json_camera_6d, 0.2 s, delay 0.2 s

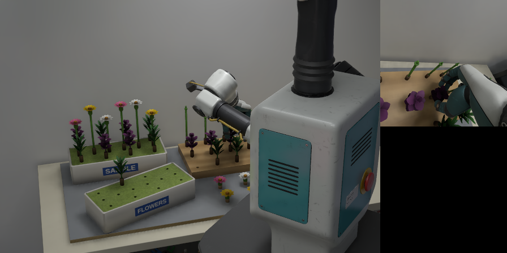R 122 16 1904, 2 89 45, 44 -41 79, 31, tips 15 23 124, 24 69 125, 6 67 125, -10 40 66, -21 39 59. Base. Camera 989, -2 -89 -46
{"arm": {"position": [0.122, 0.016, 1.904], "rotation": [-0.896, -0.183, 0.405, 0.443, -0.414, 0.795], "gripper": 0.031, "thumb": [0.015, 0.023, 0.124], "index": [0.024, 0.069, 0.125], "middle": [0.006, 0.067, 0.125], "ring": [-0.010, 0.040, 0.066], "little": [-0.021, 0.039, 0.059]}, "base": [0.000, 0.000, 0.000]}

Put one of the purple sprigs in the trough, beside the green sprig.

{"arm": {"position": [0.122, -0.002, 1.895], "rotation": [-0.900, -0.177, 0.398, 0.435, -0.419, 0.797], "gripper": 0.014, "thumb": [0.016, 0.031, 0.123], "index": [0.023, 0.063, 0.124], "middle": [0.006, 0.063, 0.124], "ring": [-0.010, 0.040, 0.061], "little": [-0.020, 0.040, 0.054]}, "base": [0.000, 0.000, 0.000]}
